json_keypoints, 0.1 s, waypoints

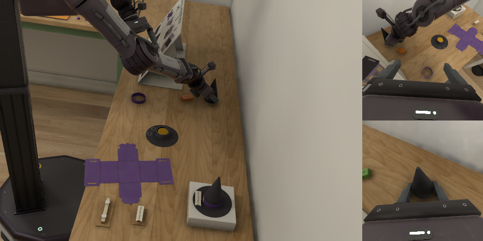R 656 -75 20, 68 17 -71, 25 -97 0, 51. L 375 4 204, 34 -62 -71, -88 -48 0, 110. Base. Camera 2 -1275 965, 32 71 -63, 94 -30 13
{"right": {"points": [574.4, -95.9, 104.9, 647.4, -40.9, 19.5, 665.0, -109.3, 19.7]}, "left": {"points": [333.8, 78.6, 288.8, 317.7, -27.3, 204.2, 431.6, 35.4, 204.0]}, "base": [0.0, 0.0, 0.000]}

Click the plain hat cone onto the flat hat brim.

{"right": {"points": [573.4, -96.4, 105.0, 647.0, -43.5, 19.7, 663.2, -107.4, 19.6]}, "left": {"points": [334.2, 78.2, 288.8, 318.1, -27.5, 204.1, 432.0, 35.1, 203.9]}, "base": [-0.7, -0.4, 0.000]}
